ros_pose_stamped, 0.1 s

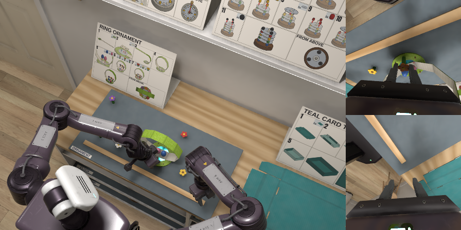R 396 -278 927, -13 -22 -97, 87 -50 0, 50. L 474 4 864, 31 -16 -94, 46 89 0, 29. Base. Camera -43 -370 2398, 43 23 -87, 46 -89 -1
right_pose: {position: {x: 0.3963, y: -0.2783, z: 0.9271}, orientation: {x: 0.859, y: 0.495, z: -0.111, w: 0.065}}
right_gripper: {position: 0.0504}
left_pose: {position: {x: 0.4739, y: 0.0037, z: 0.8643}, orientation: {x: 0.234, y: 0.956, z: -0.040, w: 0.173}}
left_gripper: {position: 0.0289}
base: {forward: 0.0000, left: 0.0000, turn_left: 0.000}

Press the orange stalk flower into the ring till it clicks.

right_pose: {position: {x: 0.3961, y: -0.2786, z: 0.9270}, orientation: {x: 0.859, y: 0.495, z: -0.111, w: 0.064}}
left_pose: {position: {x: 0.4737, y: 0.0035, z: 0.8643}, orientation: {x: 0.234, y: 0.956, z: -0.041, w: 0.172}}
left_gripper: {position: 0.0439}
